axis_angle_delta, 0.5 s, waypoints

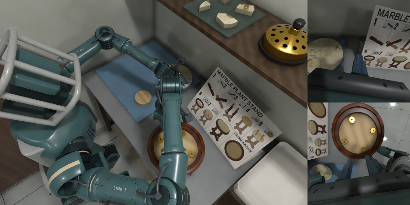R 396 -173 357, -1 -2 -100, -90 -44 2, 38. L 654 49 207, 71 -6 -70, -8 -100 1, 0. Base. Camera 171 -498 1073, 26 49 -83, 88 -47 -1

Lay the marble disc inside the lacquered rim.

right position: 0.0 0.1 0.0; rotation: -0.83 -0.52 -0.21 0.1
left position: 0.0 0.0 0.0; rotation: -0.81 0.22 -0.54 0.1
base: 0.1 4.5 12.9
